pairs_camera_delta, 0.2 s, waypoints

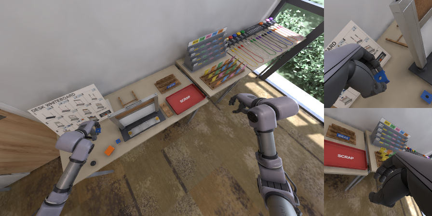R 400 -3 605, 0 45 89, 0 -89 45, 33, tips 15 23 124, 23 70 125, 5 71 125, -11 40 66, -27 37 59. L -414 143 696, -1 45 89, 20 88 -44, 24, tips 15 -27 124, 22 -66 125, 5 -65 125, -12 -42 56, -28 -39 51. Base. Head 0 63. Camera 885, 0 -45 -89

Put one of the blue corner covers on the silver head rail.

R: position x=+1 y=+0 z=+0 rotation rx=+0.0 ry=+0.2 rz=+0.2 grip=+1 thumb thumb_x=+0 thumb_y=-2 thumb_z=+0 index index_x=+0 index_y=+1 index_z=+0 middle middle_x=+0 middle_y=+0 middle_z=+0 ring ring_x=+0 ring_y=+0 ring_z=+0 little little_x=+0 little_y=+1 little_z=+0 | L: position x=+5 y=-28 z=-39 rotation rx=-0.3 ry=-1.5 rz=-3.6 grip=-15 thumb thumb_x=+3 thumb_y=-28 thumb_z=-10 index index_x=-1 index_y=+15 index_z=-5 middle middle_x=+0 middle_y=+15 middle_z=-6 ring ring_x=+0 ring_y=+1 ring_z=+1 little little_x=+0 little_y=+0 little_z=+1 | base forward=+0 left=+1 turn_left=+0.0 | head pan=-0.5 tilt=+0.1
